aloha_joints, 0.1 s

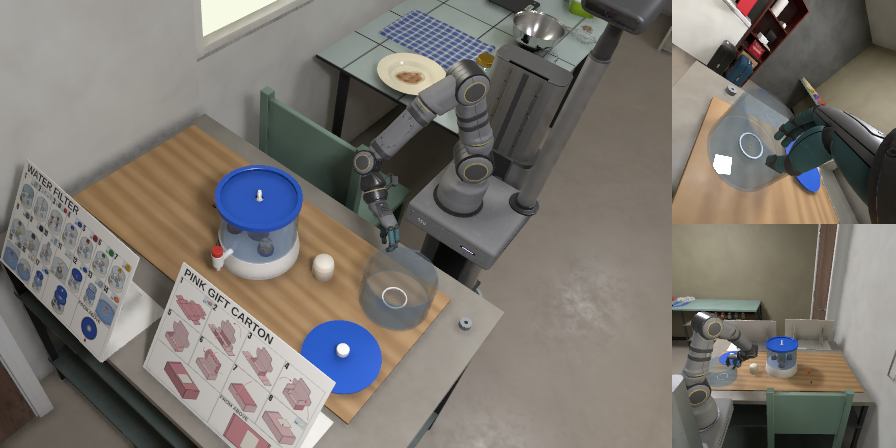R joints 55 13 19 128 59 64 -134, 381 -42 133, 15 26 -95, 48 82 31, 22, tips 13 22 104, 20 57 106, 5 57 105. Torso joints 487. Base. Camera 1317 350 1317, -57 -34 -75, -61 78 11
[0.953, 0.225, 0.336, 2.235, 1.026, 1.118, -2.346, 0.28, 0.013, 0.022, 0.104, 0.020, 0.057, 0.106, 0.005, 0.057, 0.105, 0.487, 0.000, 0.000, 0.000]

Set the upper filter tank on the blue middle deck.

[0.946, 0.339, 0.330, 2.244, 1.046, 1.038, -2.447, 0.28, 0.013, 0.022, 0.104, 0.020, 0.058, 0.105, 0.005, 0.058, 0.105, 0.487, 0.000, 0.000, 0.000]
